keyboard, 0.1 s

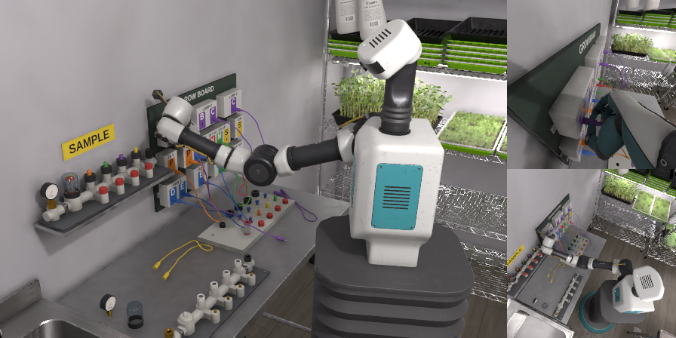R -259 646 1685, -43 85 30, 57 0 82, 0, tips 15 35 106, 18 56 109, 6 45 62, -10 43 56, -22 42 51. Base. Camera 975, 0 40 92, 100 0 0

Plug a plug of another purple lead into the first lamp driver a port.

> j1
